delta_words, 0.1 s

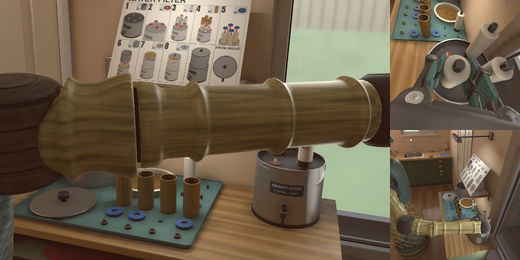R 337 357 1128, -63 67 40, 55 1 84, 42. Base. Camera 631, 1 30 96, 100 -3 0

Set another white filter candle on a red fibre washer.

R right 1 down 1 away 1 tipaway 0 open 11 B500500500
